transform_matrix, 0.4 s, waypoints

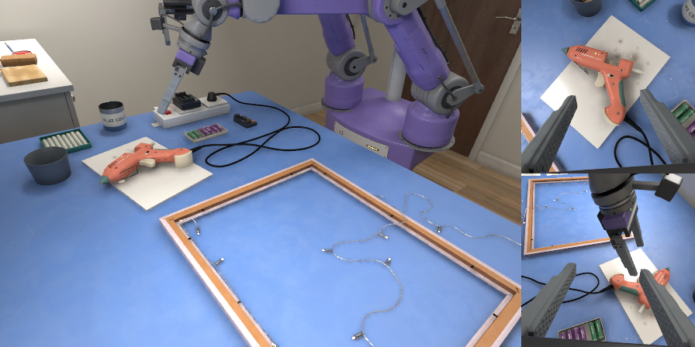R 551 -211 301, 27 75 -60, 95 -33 1, 80. L 658 -124 186, 40 -26 -88, -55 -83 0, 80. Camera 941 599 484, -52 -65 -55, -79 61 4
right matrix: 0.188 0.945 0.267 0.551 0.572 -0.327 0.752 -0.211 0.798 0.012 -0.602 0.301; gripper: 0.080
left matrix: 0.734 -0.551 0.397 0.658 -0.486 -0.834 -0.260 -0.124 0.474 -0.002 -0.880 0.186; gripper: 0.080

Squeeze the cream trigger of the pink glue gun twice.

left matrix: 0.731 -0.557 0.394 0.659 -0.492 -0.831 -0.260 -0.125 0.472 -0.003 -0.882 0.185
